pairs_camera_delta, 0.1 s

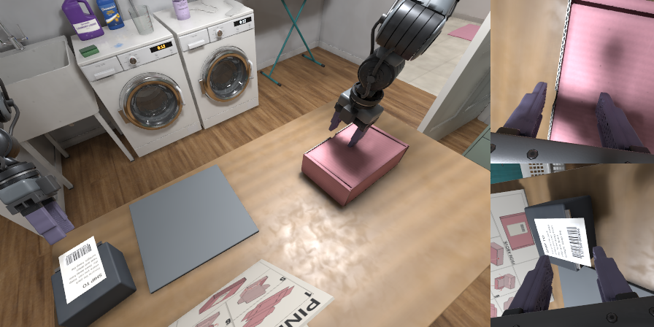R -393 145 493, 46 86 22, -40 -3 92, 50. L 276 -83 651, -1 53 85, 58 69 -43, 60. Base. Camera 1418, -9 -64 -76

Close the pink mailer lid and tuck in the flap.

R: position x=+6 y=+18 z=+8 rotation rx=-0.1 ry=+0.0 rz=+0.2 | L: position x=-1 y=-22 z=-20 rotation rx=+0.3 ry=+0.0 rz=+0.0 grip=+1 | base forward=+0 left=+0 turn_left=+0.0
